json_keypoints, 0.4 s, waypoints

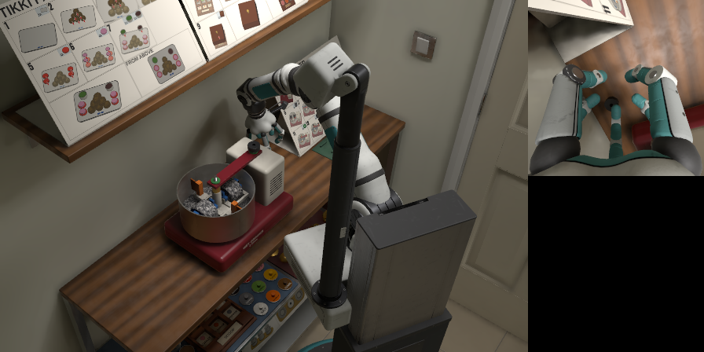R 681 55 956, 12 -28 -95, -63 73 -29, 55, tips 0 -35 147, 34 -11 147, 21 29 147, -21 30 147, -34 -11 146. Base. Camera -832 675 2286, 68 -28 -68, -37 -93 0
{"arm": {"points": [666.5, 87.9, 1070.3, 704.1, 27.2, 966.7, 656.9, 82.0, 945.0], "thumb": [0.0, -35.4, 147.0], "index": [33.7, -11.0, 146.7], "middle": [20.7, 28.7, 146.7], "ring": [-21.3, 29.5, 147.0], "little": [-34.0, -11.2, 146.5]}, "base": [0.0, 0.0, 0.000]}

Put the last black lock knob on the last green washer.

{"arm": {"points": [637.6, 83.1, 1036.9, 650.5, 41.5, 918.9, 625.3, 112.1, 915.2], "thumb": [0.0, -35.5, 146.9], "index": [34.0, -11.0, 146.7], "middle": [20.8, 29.0, 146.7], "ring": [-20.9, 29.2, 146.9], "little": [-34.2, -11.4, 146.4]}}
